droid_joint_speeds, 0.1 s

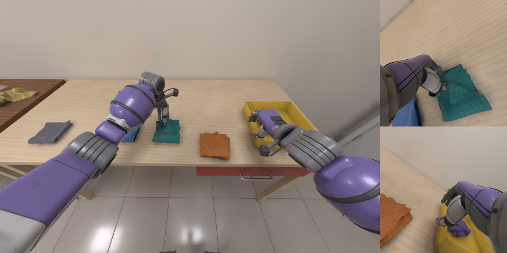R joints 29 55 -15 136 10 -62 51, 496 -241 929, 45 1 -90, 90 1 45, 44, tips 15 17 124, 21 76 125, 4 76 125, -12 77 122. L joints 81 13 -37 64 32 -95 29, 603 121 836, -44 -3 -90, -90 -6 44, 0, tips 16 -40 123, 22 -55 125, 4 -55 125, -13 -50 122. Torso joints 413. Base. Head 0 48. Camera 172 0 1291, 67 0 -74, 0 -100 0

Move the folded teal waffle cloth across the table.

[0.00, 0.00, 0.00, 0.00, 0.00, 0.00, 0.00, 0.55, 0.000, 0.000, 0.000, 0.000, 0.000, 0.000, 0.000, 0.000, 0.000, 0.000, 0.000, 0.000, 0.05, -0.02, -0.04, -0.11, 0.08, 0.08, -0.33, 1.00, 0.000, 0.000, 0.000, 0.000, 0.000, 0.000, 0.000, 0.000, 0.000, 0.000, 0.000, 0.000, 0.000, 0.000, 0.000, 0.00, 0.00, 0.00]
